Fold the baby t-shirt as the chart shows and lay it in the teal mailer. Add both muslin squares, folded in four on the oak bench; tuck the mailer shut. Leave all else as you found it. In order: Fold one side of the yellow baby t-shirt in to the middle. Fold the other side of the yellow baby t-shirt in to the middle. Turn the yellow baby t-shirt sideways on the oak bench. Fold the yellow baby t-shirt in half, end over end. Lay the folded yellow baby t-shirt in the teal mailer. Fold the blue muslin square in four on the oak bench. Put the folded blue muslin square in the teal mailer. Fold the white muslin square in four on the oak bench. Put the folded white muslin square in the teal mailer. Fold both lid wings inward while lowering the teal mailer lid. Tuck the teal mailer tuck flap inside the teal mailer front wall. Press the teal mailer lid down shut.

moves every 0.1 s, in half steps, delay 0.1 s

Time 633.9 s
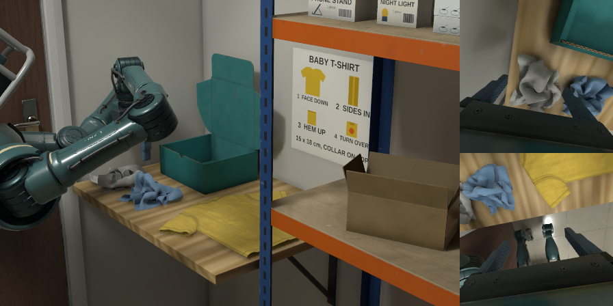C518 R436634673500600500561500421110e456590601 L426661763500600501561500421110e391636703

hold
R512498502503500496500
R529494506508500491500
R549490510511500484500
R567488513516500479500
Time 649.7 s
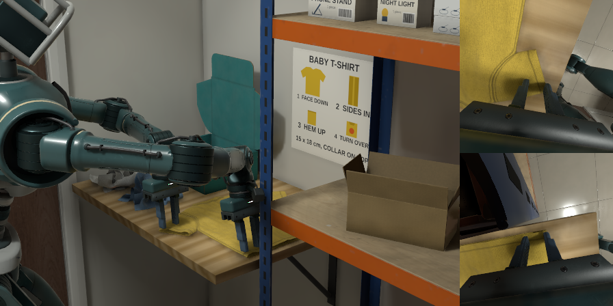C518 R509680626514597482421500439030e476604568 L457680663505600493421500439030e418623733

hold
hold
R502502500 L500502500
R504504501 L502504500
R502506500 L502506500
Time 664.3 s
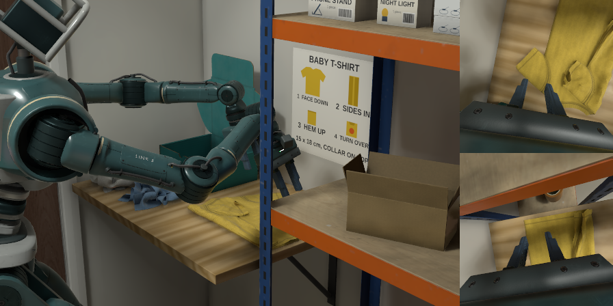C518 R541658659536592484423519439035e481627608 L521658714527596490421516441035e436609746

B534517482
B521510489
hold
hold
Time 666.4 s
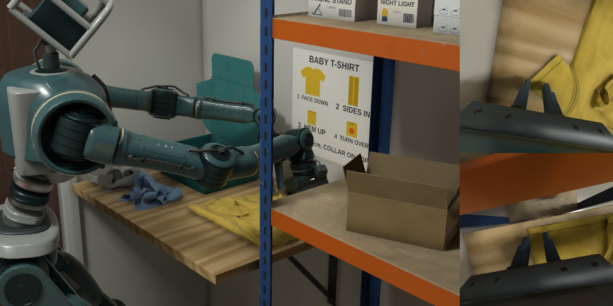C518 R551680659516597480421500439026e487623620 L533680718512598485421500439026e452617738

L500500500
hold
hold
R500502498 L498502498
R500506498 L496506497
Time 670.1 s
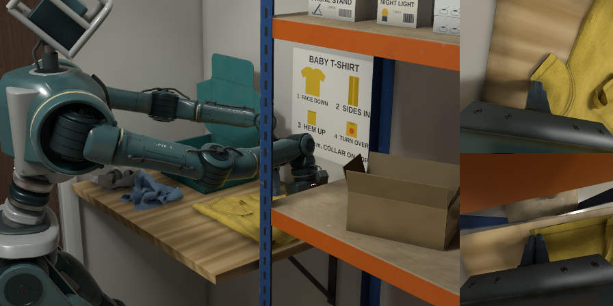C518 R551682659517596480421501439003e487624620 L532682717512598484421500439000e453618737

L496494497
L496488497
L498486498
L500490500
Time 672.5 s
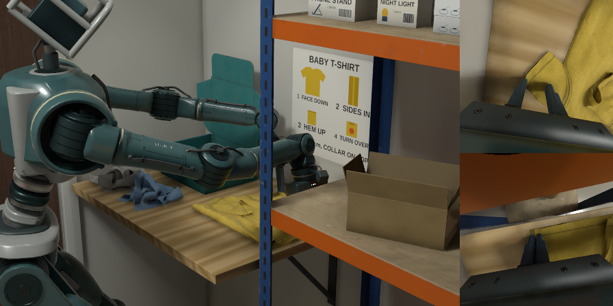C518 R551682659516597480421500439003e487624620 L531680716509599489421500439038e453617735

L502504500
L502508500
L500510498
L500508498
L502508498
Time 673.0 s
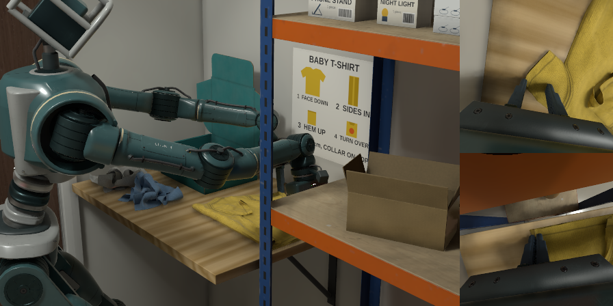C518 R551682659516597480421500439003e487624620 L531682716509599489421500439038e453617735

L502508498
L502508498
L502510500
hold
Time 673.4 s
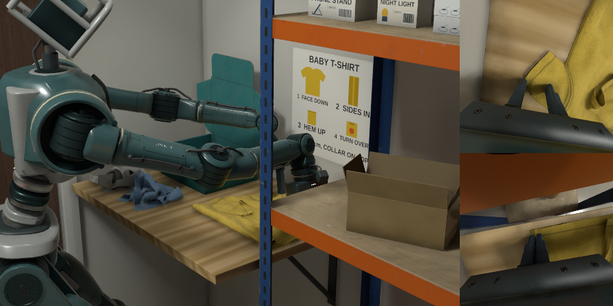C518 R551682659517596480421501439003e487624620 L532682716509599489421500439038e454618734

L500510500
hold
hold
L500510500500500500493
hold
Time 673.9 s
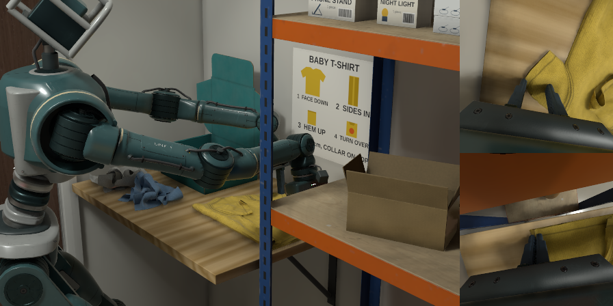C518 R551682659517596480421501439003e487624620 L532682716508599489421500439036e454618734

L502510500500500500493
R500508498500500502500
L502510502502500498493
hold
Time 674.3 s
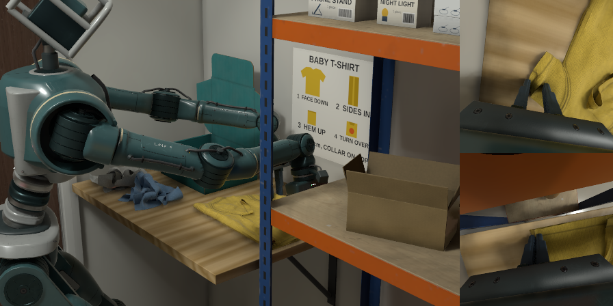C518 R551682659516597480421500439003e487624620 L532682715509599489421500439019e454618734

L501508504500500500493
hold
L501510504500500500496
hold
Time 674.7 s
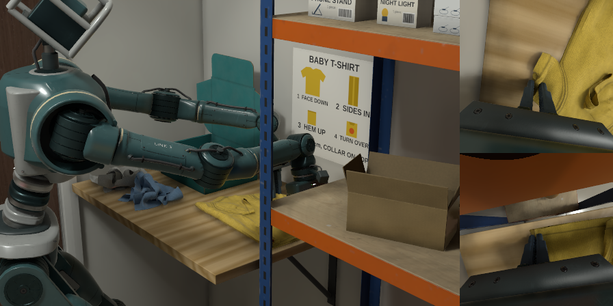C518 R551682659516597480421500439003e487624620 L532682715509599489420500439008e454618734

L500510502502498500497
hold
L499510504500500500500
L498510502
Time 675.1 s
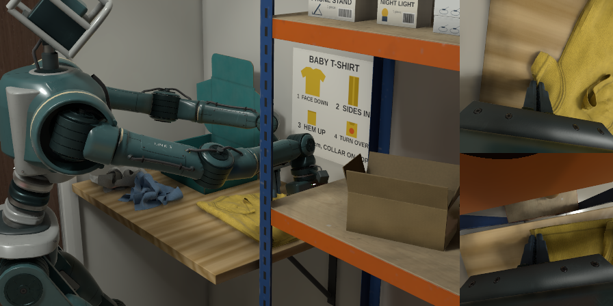C518 R551682659516597480421500439003e487624620 L532682715509599489421501439003e454618734

L496510499
L494510499
L493510497
L493510497
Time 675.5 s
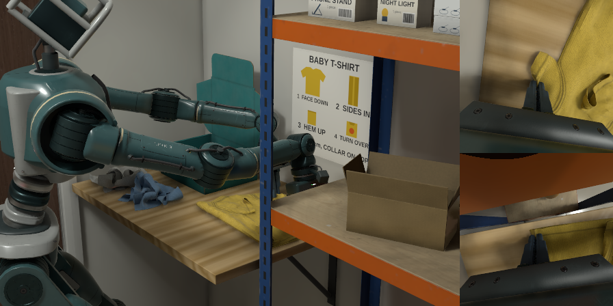C518 R551682659516597480421500439003e487624620 L531682715510599489421501439003e453618736

L493510497
L493510497
L493512497
L494510497
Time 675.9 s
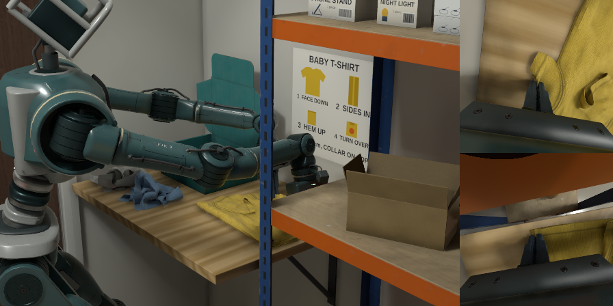C518 R551682659516597480421500439003e487624620 L530682714510599489421501439003e452619737

hold
hold
L498512500
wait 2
R500504498500500500500 L496500499
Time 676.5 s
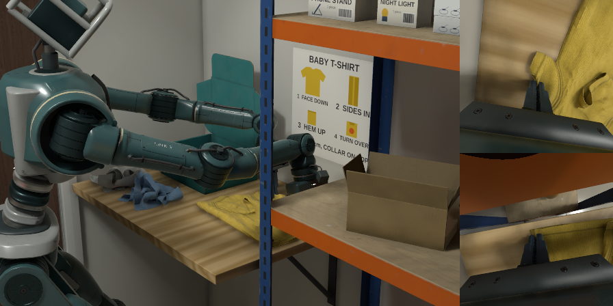C518 R551682659516597480421500439003e487624620 L530682714509599489421501439003e452619737

R498500498 L494490497502500498500
R497496495498500498500 L493482495503498496500
R495492495499500496500 L491476494503498496500
R495492495 L487474491503500496500
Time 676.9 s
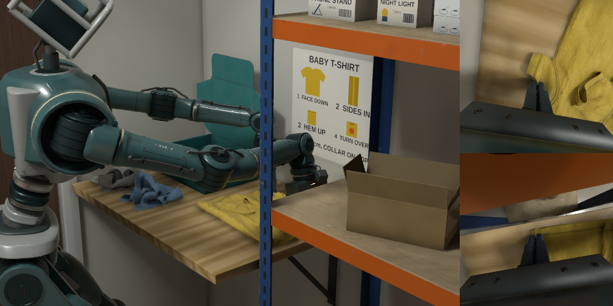C518 R551681658518596479421502439003e487625617 L528679713511599491421503439003e451618742

R493492497500498498500 L484474489503500496500
R491492496499498496500 L478476486503498494500
R491492492499500496500 L475478483503498494500
R489492492499500496500 L471482480503500494500
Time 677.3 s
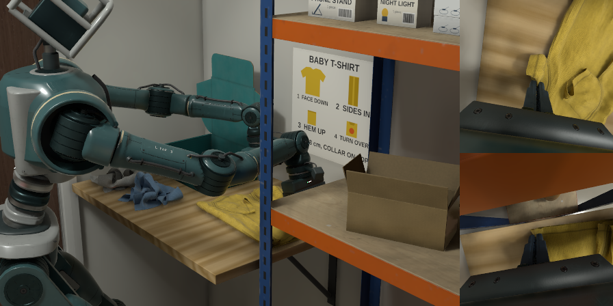C518 R549679657521596479422504438003e487626613 L523674709515599493422508438003e448617748

R487492491501498496500 L469484480503500494500
R485494491501498496500 L466488477503498494500
R486496489499500496500 L462490474503498496500
R484498489499500496500 L462496474503498496500e491496517
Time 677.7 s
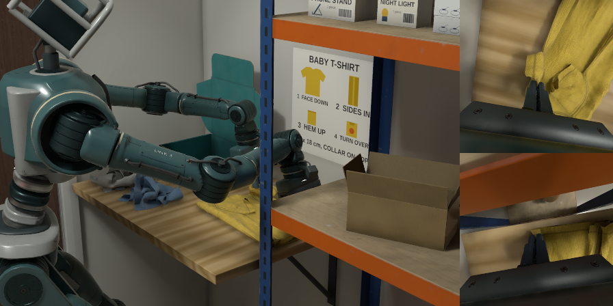C518 R546678655524595479422506437003e487628607 L516671705519598496423513438003e445617753

R483498491499498496500 L462500474503500494500
R486500489499498496500 L464502475503500494500
R487502491499500496500 L468506475503498494500
R489504492501500496500 L471512480503498494500
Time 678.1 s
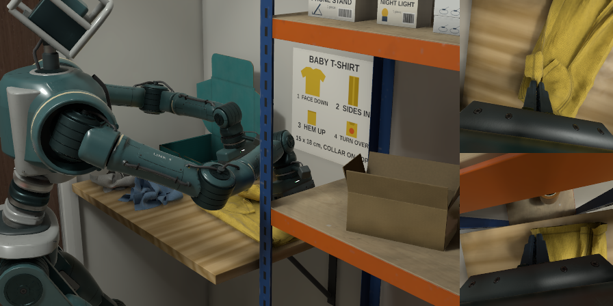C518 R543678653528594479423509437003e486630602 L508671699524597498424517438003e444617755

R489506494501498496500 L473516483503500494500
R491508494499498496500e499496482 L476516485503500496500
R493508495499498496500e503492484 L482518486503498496500
R494506497 L486522489503498496500
